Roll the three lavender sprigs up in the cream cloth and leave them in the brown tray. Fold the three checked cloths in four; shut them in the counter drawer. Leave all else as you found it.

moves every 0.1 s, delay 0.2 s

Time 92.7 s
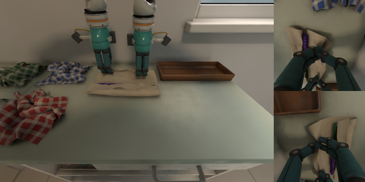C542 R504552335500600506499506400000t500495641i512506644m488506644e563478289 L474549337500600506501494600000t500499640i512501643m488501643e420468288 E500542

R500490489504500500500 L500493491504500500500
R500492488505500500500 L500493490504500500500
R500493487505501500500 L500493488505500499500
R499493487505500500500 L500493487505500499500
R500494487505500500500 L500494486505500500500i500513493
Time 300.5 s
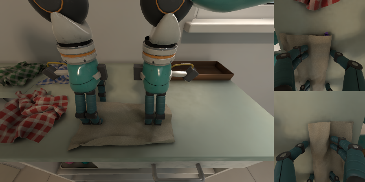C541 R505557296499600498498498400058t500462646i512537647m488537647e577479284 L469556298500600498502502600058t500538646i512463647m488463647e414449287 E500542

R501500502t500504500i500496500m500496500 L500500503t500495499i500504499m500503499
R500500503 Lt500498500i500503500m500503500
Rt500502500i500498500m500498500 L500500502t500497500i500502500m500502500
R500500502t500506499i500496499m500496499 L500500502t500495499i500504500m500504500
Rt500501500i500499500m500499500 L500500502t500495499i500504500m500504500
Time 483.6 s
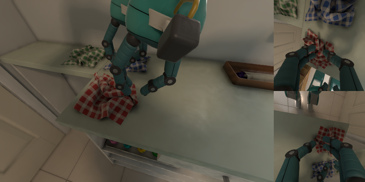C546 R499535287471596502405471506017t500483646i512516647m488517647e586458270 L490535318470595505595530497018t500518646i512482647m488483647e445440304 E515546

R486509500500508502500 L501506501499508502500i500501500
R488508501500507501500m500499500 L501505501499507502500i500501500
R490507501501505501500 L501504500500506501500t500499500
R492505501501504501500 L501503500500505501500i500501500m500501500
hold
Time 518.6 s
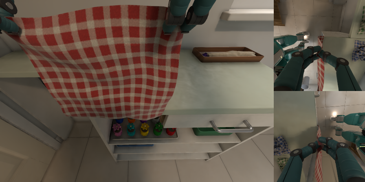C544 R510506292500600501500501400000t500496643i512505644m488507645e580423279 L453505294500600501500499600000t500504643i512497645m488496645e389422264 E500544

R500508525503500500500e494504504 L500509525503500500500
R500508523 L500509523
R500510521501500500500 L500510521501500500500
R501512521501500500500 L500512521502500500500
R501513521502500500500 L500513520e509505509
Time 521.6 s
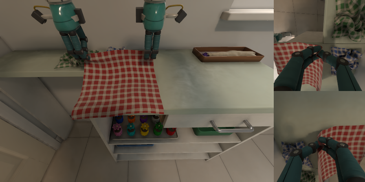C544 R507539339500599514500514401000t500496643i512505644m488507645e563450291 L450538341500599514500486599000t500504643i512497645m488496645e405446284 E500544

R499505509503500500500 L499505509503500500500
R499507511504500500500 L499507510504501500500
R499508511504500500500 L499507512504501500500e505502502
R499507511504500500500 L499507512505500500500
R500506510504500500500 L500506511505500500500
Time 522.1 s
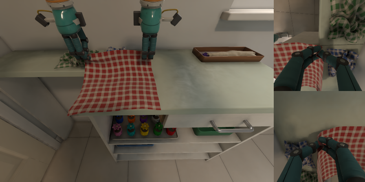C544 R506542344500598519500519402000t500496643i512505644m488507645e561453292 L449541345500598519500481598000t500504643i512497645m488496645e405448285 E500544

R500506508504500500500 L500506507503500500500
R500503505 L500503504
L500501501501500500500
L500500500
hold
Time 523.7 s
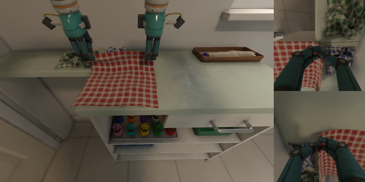C544 R509542345500597524500524403000t500496643i512505644m488507645e563452291 L452541347500597524500476597000t500504643i512497645m488496645e407447285 E500544

R499487483502500500500 L499487483502500500500
R500488482502500500500 L500488482502500500500
R500491481502500500500 L500491481502500500500
R500492480503500500500 L500491480503500500500
R499493479504500500500 L500493478504500500500
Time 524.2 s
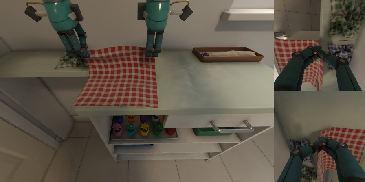C544 R508536337500596528500528404000t500496643i512505644m488507645e567443290 L452535338500596527500473596000t500504642i512497645m488496645e402440282 E500544

R499494478504500500500 L500494477505500500500
R500495478505500500500e501487496 L500495478505500500500e492491492
R500497478505500500500e500488497 L500497479504500500500e494493493
R500500480505500500500 L500500480504500500500
R500504482504500500500 L500504481505500500500
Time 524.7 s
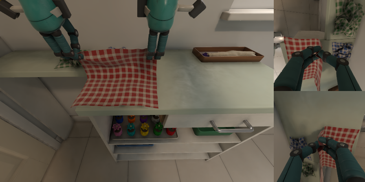C544 R508532325500594535500535406000t500496643i512505644m488507645e570437288 L452531327500594535500465594000t500504642i512496645m488496645e397435277 E500544

R499506483504500500500 L499507482505500500500
R499509482505500500500 L500509483504500500500
R500512483505500500500 L500512484504500500500
R500513484504500500500 L500513484505500500500e499511503
R500513485504500500500 L500513485505500500500
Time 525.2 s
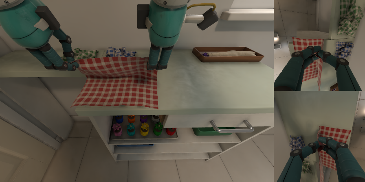C544 R508534315500590544500544410000t500496643i512505644m488507645e569436288 L452533317500590543500457590000t500504642i512496645m488496645e393437275 E500544

R500513486504500500500 L501512486504500500500
R500514487504500500500 L500513487503500500500
R500515488504500500500 L500515487504500500500
R500516488504500500500 L500516488504500500500
R500517488503500500500 L500517488503500500500
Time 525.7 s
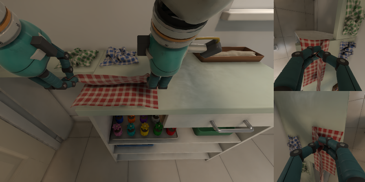C544 R508541307500586551500551414000t500496643i512505644m488507645e565443290 L452540309500586551500449586000t500504642i512496645m488496645e392444277 E500544

R500517489503500500500 L500517489503500500500e504518505
R500516490503500500500 L500516490503500500500
R500514492502500500500 L500513492502500500500
R500510495502500500500 L500510494502500500500
R500506497
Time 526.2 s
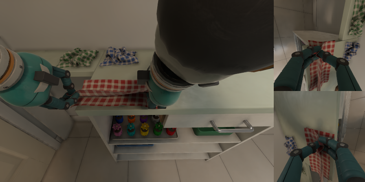C544 R508550301500583556500556417000t500496643i512505644m488507645e561452292 L452549303500583556500444583000t500504642i512496645m488496645e393455279 E500544

R500502499 L500502499
hold
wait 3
R500502499 L500502500
R500505499501500500500 L500505499501500500500
R500506499 L500506499
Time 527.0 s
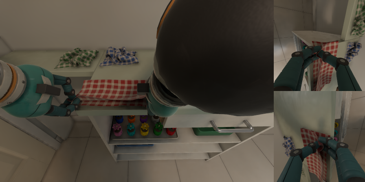C544 R508552300500582558500558418000t500496643i512505644m488507645e560456292 L452551301500582558500442582000t500504642i512496645m488496645e393459280 E500544

R500505499501500500500 L500504499501500500500
R500501500t500509496i500493497m500490496 L500501501t500491496i500507497m500508497
R500499502t500498500i500502500m500500499 L500499502t500502501i500498500m500498500
R500497504t500489503i500509502m500508501 L500497504t500512503i500489502m500490502
R500496505i500508502m500507501 L500496504t500510503i500491502m500492502
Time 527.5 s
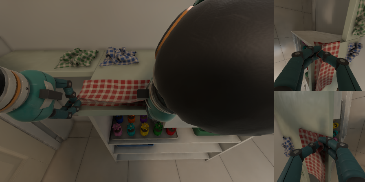C544 R508555299500581559500559419000t500496643i512505644m488507646e559458292 L452553301500581559500441581000t500504642i512496645m488496645e394461280 E500544

R500496505t500484503i500513502m500513501 L500496504t500517502i500484501m500485501
Rt500493501i500506501m500505501 L500497503t500506501i500494500m500494500
R500499499t500494500i500506500m500506500 L500499500t500507500i500493500m500493500
R500499496t500497500i500503500m500503500 L500500496e502499501
R500500492i500503500m500503500 L500500492m500497500e502500501
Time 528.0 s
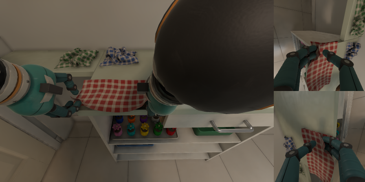C544 R508553302500581559500559419019t500481646i512517647m488517646e560456292 L452552303500581559500441581019t500519645i512483646m488483647e393459279 E500544

R500500489499500500500t500498500i500503500m500503500 L500500489499500500500t500502500i500498500m500497500
R500501488e495499500 L500501488m500498500
R500500489498500500500t500498500i500502500m500502500 L500500489498500500500t500502500i500498500m500498500
R500500491 L500500491
R500500494498500500500t500498500i500501500m500501500 L500500494498500500500i500498500m500499500
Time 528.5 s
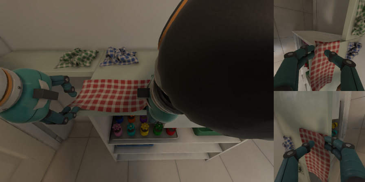C544 R508553297500582558500558418025t500478646i512521647m488521647e558457292 L452552299500582558500442582025t500522645i512480647m488479647e394460280 E500544

R500497497497500500500i500501500m500501500 L500497497497500500500t500501500m500499500
R500493500496500500500i500502500m500502500 L500493500496500500500t500502500i500498500m500498500
R500488501495500500500t500499500 L500488501495500500500
R500484502493500500500t500498500i500502500 L500484501493500500500
R500482502492500500500m500501500 L500482502492500500500i500499500m500499500e499471496
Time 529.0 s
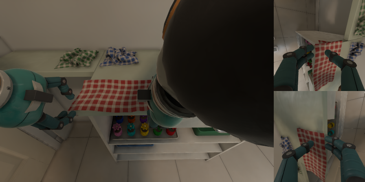C544 R508552294500584554500554416029t500476646i512522647m488523647e559455292 L452551296500584554500446584029t500524645i512477647m488478647e393458279 E500544

R500480502492500500500m500501500 L500481503492500500500t500501500i500499500m500499500
R500481502492500500500t500499500i500501500m500501500 L499481503492500501500i500499500m500499500
R500482503492500500500t500498500i500502500m500502500 L500482503492500501500t500502500i500498500m500498500
R502484505492500500500 L501484505492500500500
R504485507492500500500t500498500i500502500m500502500 L502485507492501500500t500502500i500498500m500498500
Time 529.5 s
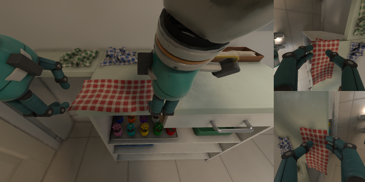C544 R508542295500591542500542409033t500474646i512524647m488524647e565443290 L452541297500591542501458591033t500525645i512476647m488476647e391444276 E500544

R508486511492500499500 L504485511492503501500
R511486514492500500500t500498500i500502500m500502500 L506486514492505501500t500502500i500498500m500498500e509481499
R514486516492500500500 L506486516493505501500
R515486517493500500500t500498500i500502500m500502500 L506486517493506502500t500502500i500498500m500498500
R514488516494500500500m500502500 L507488516493506502500t500502500i500498500m500498500
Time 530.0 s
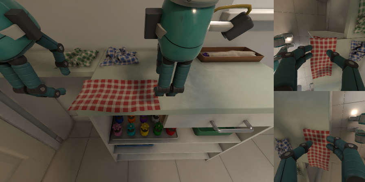C544 R512534299500596527500527404038t500472646i512527647m488527647e573434286 L453533301500596527505473596037t500528645i512473647m488473647e393433274 E500544

R513489516494500500500t500498500i500502500m500502500 L507490516494506501500t500502500i500498500m500498500
R512491514495500500500m500502500 L505492514495505501500i500498500
R510494510496500500500 L504494511496504501500t500501500
R505497506 L503496506
hold
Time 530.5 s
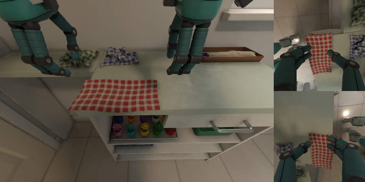C544 R519528308500599516500516401043t500469646i512529647m488529647e582432282 L457527309500599516516484598042t500530645i512471647m488471647e398430275 E500544

R500500500
hold
Rt500499500i500501500m500501500 Lt500501500i500499500m500498500
R497501499500503500500 L502501501500503500500
R494502499500507500500t500498500i500502500m500502500 L503503503499506500500t500502500i500498500m500498500
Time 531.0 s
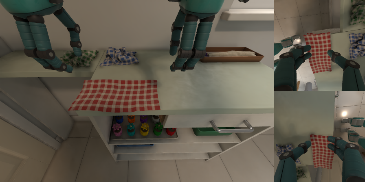C544 R520527309500599514500514401044t500469646i512530647m488530647e583432282 L458526311500599514518486597043t500531645i512470647m488471647e399430276 E500544

R492503499499509501500 L504503504499508500500
R491503498499511501500t500498500i500503500m500502500 L505503504499510501500t500502500i500498500m500498500
R490504498499512501500i500502500 L507504504499511501500
R489504498500513502500t500498500i500502500m500502500e488500504 L507504505498511500500t500502500i500498500m500498500e508502506
R488505497500514502500e487500504 L507504506498512500500
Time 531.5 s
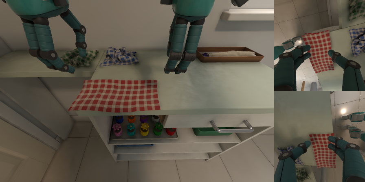C544 R517528308501599513487513402047t500467646i512531647m488532647e580433283 L459527312501599513529488595047t500533645i512468647m488469647e400431277 E500544

R487504497499514502500t500498500i500502500m500502500e487502504 L507505506498513501500t500502500i500498500m500498500
R487505498499515502500e487503504 L508505506499514501500t500502500
R487506497499516502500t500498500i500503500m500502500 L508506506498514501500t500503500i500498500m500497500
R486506497499517502500t500498500i500502500m500502500 L509506507498515500500t500502500i500498500
R485505498499517502500t500498500i500502500m500503500 L509506507498516500500t500502500i500497500
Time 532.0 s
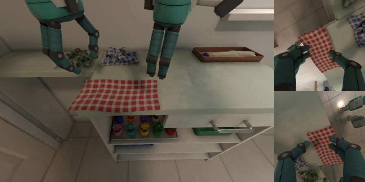C544 R510530307501599512461511409051t500465646i512534647m488534647e573434286 L464529315502600509551491586051t500535645i512466647m488466647e405434281 E500544

R485506497499517502500t500498500m500502500 L509506506498515501500i500498500
R486507497499517502500t500498500i500502500m500502500 L509506507499515501500t500502500i500498500m500498500
R486507497499517502500 L509507507499516501500
R485507497499518502500t500498500i500503500m500502500e485503503 L509507507498516501500t500502500i500498500m500497500
R486507497499518503500i500502500e485503502 L509507507498515500500m500498500
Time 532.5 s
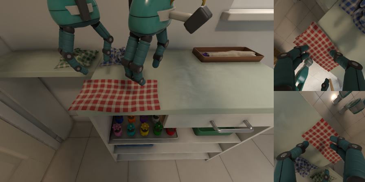C544 R503534306501600510433508426056t500463646i512536647m488536647e565437288 L468532318502600505573495568056t500537645i512464647m488464647e409439284 E500544

R486507497499517503500t500498500i500502500m500503500 L509508507498515500500t500502500i500497500m500498500
R486506498499517502500t500498500m500502500 L509507507498515501500i500498500
R486508497499516502500t500498500i500502500m500502500 L509508506498515501500t500503500i500498500m500498500
R486508497499516502500t500498500 L508507506499514501500t500502500
R487507498499515502500t500498500i500503500m500502500 L508507506499514500500t500502500i500498500m500497500
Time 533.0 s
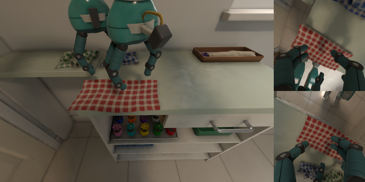C544 R495537304500600508412504452061t500460646i512538647m488539647e558439290 L473537322502600500590499544061t500540645i512461647m488462647e415445288 E500544

R488507498499514502500t500498500i500502500 L508507505498513500500m500498500
R488507497499513501500t500498500i500502500m500503500 L507508505498512501500t500502500i500497500m500498500
R489507498500512501500m500502500e488503500 L507507505499511501500i500498500
R490507498500511502500t500498500i500502500m500502500e489503500 L506507505499510500500t500502500i500498500m500498500
R491507499499510502500e491504500 L505507504499508500500t500502500
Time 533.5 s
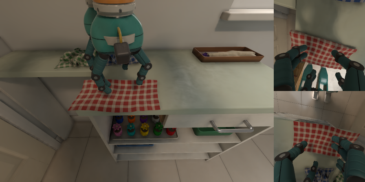C544 R488541303499600506402501478066t500458646i512541647m488541647e551443290 L478541325500600497598501519066t500542645i512459647m488459647e421450290 E500544

R492507499499509501500t500498500i500503500m500502500e492506500 L505507503499507500500t500502500i500498500m500497500
R494507499500507501500t500498500i500502500 L504507503500507500500m500498500
R495507499500505501500t500498500i500502500m500503500 L503507502500506500500t500502500i500497500m500498500
R496507499500504500500t500498500m500502500 L502507501i500498500
R497506500500503500500 L501506502500502501500
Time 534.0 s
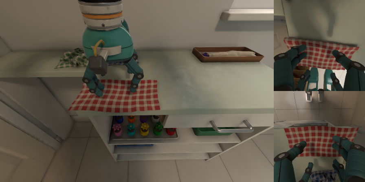C544 R483545302498600505400498496070t500456646i512543647m488543647e547446290 L480544327499600495600501504070t500544645i512457647m488457647e426455291 E500544

R498506500i500501500 L500506501m500499500
R499507500 L500506500500500500500
R499507500 L500507500
R499507501 L500507500
R499507501 L500507500
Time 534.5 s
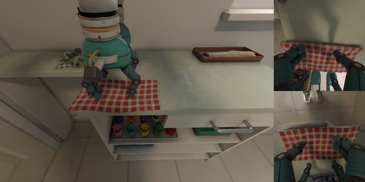C544 R481549302498600505400498500073t500454646i512544647m488545647e545449291 L481548328498600495600502500073t500546645i512455647m488455647e427457292 E500544

R499507501 L500506500
R499506501 L500506500
R500506501 L500506500
R500505500 L500505500
R500504500 L500504500
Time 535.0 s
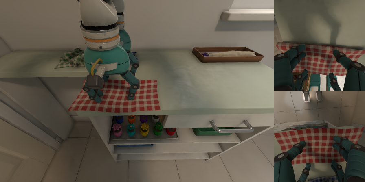C544 R481553302498600505400498500073t500454646i512545647m488545647e543452291 L481552328498600495600502500073t500546645i512455647m488455647e428460292 E500544

hold
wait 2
R500500500
R500501500 L500501500
R500502500 L500502500
R500503500 L500503500
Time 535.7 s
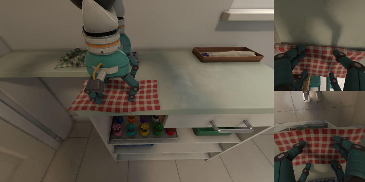C544 R481554302498600505400498500073t500454646i512545647m488545647e543453291 L481553328498600495600502500073t500546645i512455647m488455647e428461292 E500544

R500503500 L500503500
R500502500 L500502500
R500502500 L500502500
R500502500 L500502500
R500502500 L500502500
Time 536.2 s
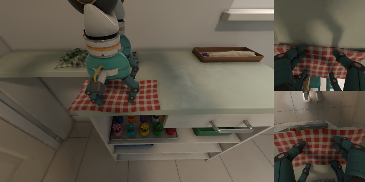C544 R481556302498600505400498500073t500454646i512545647m488545647e543454291 L481555328498600495600502500073t500546645i512455647m488455647e429462292 E500544

hold
R500501500 L500502500
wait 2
Lt500501501
hold
Rt500501500i500499500m500499500 Lt500500501i500501500m500501500
hold
Rt500503500i500498500m500498500 Lt500497500i500502500m500502500
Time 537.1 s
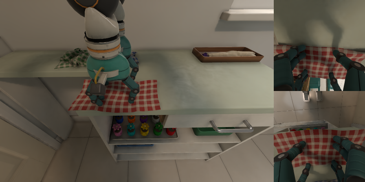C544 R481556302498600505400498500074t500454645i512545647m488545647e543455291 L481555328499600495600501500073t500545646i512455647m488455647e428462292 E500544

Rt500510500i500493500m500493500 Lt500491499i500507499m500507499
Rt500516498i500488499m500488499 Lt500485498i500511499m500511499
Rt500515498i500488499m500489499 Lt500485498i500511499m500511499
Ri500490499m500491499 Lt500490499i500508500m500508500
Rt500505500i500493500m500494500 Lt500495500i500506500m500506500
Rt500501501i500496500m500497500 Lt500499501i500503500m500503500
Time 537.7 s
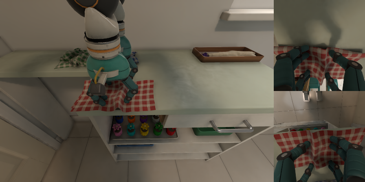C544 R481557302498600505400498500048t500469644i512534646m488534646e543455291 L481555328499600495600501500049t500532644i512466646m488466646e428462292 E500544

Rt500495502i500503501m500503501 Lt500505501i500498500m500497500
Rt500489502i500509501m500509501 Lt500510502i500492501m500492501
Rt500488501i500511501m500511501 Lt500512501i500490501m500490501
Rt500489500i500510500m500508500 Lt500512501
Rt500491500i500507500 Lt500510500i500496500m500496500
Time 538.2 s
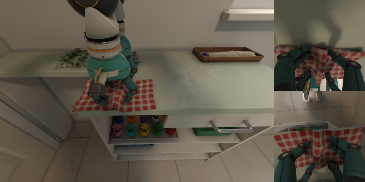C544 R481556302498600505400498500052t500466646i512534646m488535647e543454291 L481555328498600495600502500051t500534645i512465646m488465646e429462292 E500544

Ri500505500 Lt500508501
Rt500496500
Rt500503500i500498500m500498500 Lt500501501i500501500m500501500
Rt500512499i500491499m500492499 Lt500493500i500505500m500505500
Rt500520497i500485498m500486498 Lt500485498i500510499m500510499
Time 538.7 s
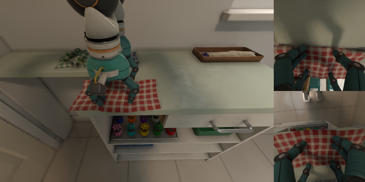C544 R481556302498600505400498500069t500455645i512543647m488541647e543454291 L481555328499600495600501500068t500545646i512459647m488459647e428462292 E500544

Rt500523495i500482497m500483497 Lt500478496i500515498m500515498
Rt500516497i500486498m500487498 Lt500481497i500514498m500513498
Rt500507500i500491500m500492500 Lm500510499
Rt500483504i500512503m500514503 Lt500496501i500506500
Rt500481504i500515503
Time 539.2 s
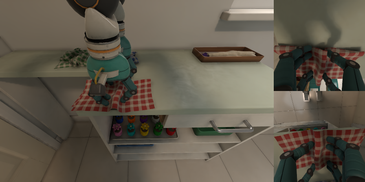C544 R481557302498600505400498500028t500479642i512525644m488524644e543455291 L481555328498600495600502500033t500524643i512474645m488474645e428462292 E500544

Rt500486502i500511501m500511501 Lt500502502i500500501m500500501
Rt500491501i500506500m500505500 Lt500508501i500494501m500494501
Rt500494500 Lt500514502i500487502m500488502
Lt500516502i500486501m500486501
Rt500496500 Lt500515501
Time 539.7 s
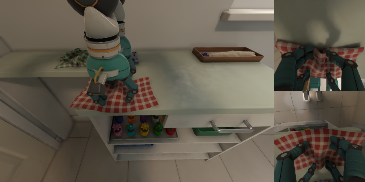C544 R481556302498600505400498500056t500463645i512536646m488536647e543454291 L481555328498600495600502500032t500524644i512475646m488475646e429462292 E500544

Lt500512501i500494500
Lt500510501m500498500
Rt500499500 Li500499500
Rt500502500i500498500m500498500 Lt500497500i500503500m500503500
R500501501500500501500t500508499i500494499m500494499 Lt500489499i500507499m500507499
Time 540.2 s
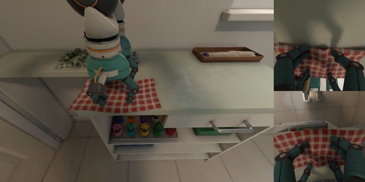C544 R481556302498600505400498500060t500460645i512537646m488537647e543454291 L481555328498600495600502500061t500541646i512463647m488463647e429462292 E500544

Rt500513498i500490498m500490498 Lt500481497i500512498m500512498
Rt500514498i500490498m500490498 Lt500479495i500514497m500514497
Rt500509499i500493499m500493499 Lt500486497i500510498m500510498
Rt500501500i500499500m500499500 Lt500497500i500503500m500502500
R500500500t500494501i500505501m500505501 Lt500509503i500493502m500493502
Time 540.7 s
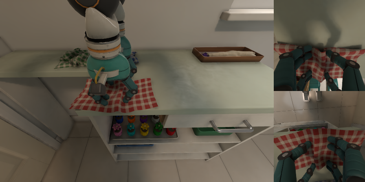C544 R481557302498600505400498500039t500472644i512528645m488528645e543455291 L481555328498600495600502500031t500523642i512475644m488475645e428462292 E500544

Rt500490502i500508502m500509502 Lt500515503i500488502m500488502
Ri500508502 Lt500515503i500489502
Rt500493502i500505501 Lt500513502m500493501
Rt500495501m500502500 Lt500510501
Rt500495501 Lt500508501
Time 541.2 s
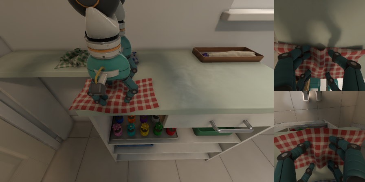C544 R481556302497600506400497500051t500466645i512534647m488534647e543454291 L481555328498600495600502500049t500533645i512467646m488467646e429462292 E500544

Rt500497501i500499500m500499500 Lt500502501i500501500m500501500
Rm500499500 Lt500494499i500504499m500504499
Rt500499500 Lt500486498i500509499m500509499
Rt500501500 Lt500481496i500512498m500512498
Li500510498m500510498
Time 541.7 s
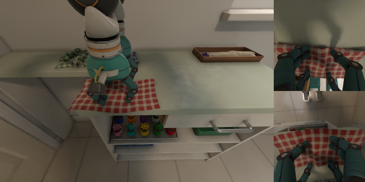C544 R481556302498600505400498500054t500463646i512535647m488534647e543454291 L481555328499600495600501500053t500537645i512467646m488467646e428462292 E500544

Rt500505499i500497499m500496499 L499501500500500501500t500492499i500507499m500507499
Rt500510498i500493499m500492499 Lt500498501
Rt500513497i500490498m500490498 Lt500501502i500502501m500501501
Rt500510498i500492499 Lt500502502i500500501
Rt500505500m500495500
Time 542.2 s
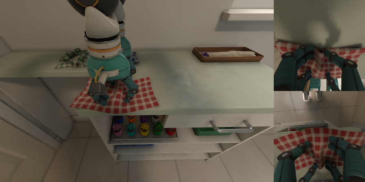C544 R481556302498600505400498500044t500469645i512531646m488530646e543454291 L481555328498600495600502500025t500520643i512478645m488478645e429462292 E500544

Rt500501501i500497501 Li500500501m500500501
Rt500499501i500499501m500500501 Lt500503501i500499501m500499501
Rt500496501i500503501m500503501 Lt500506501i500496501m500496501
Rt500492502i500507501m500507501 Lt500511501i500491500m500492500
Rt500491502i500508501m500508501 Lt500511501i500490500m500491500
R500501500t500492501i500507500 Lt500511501i500492500
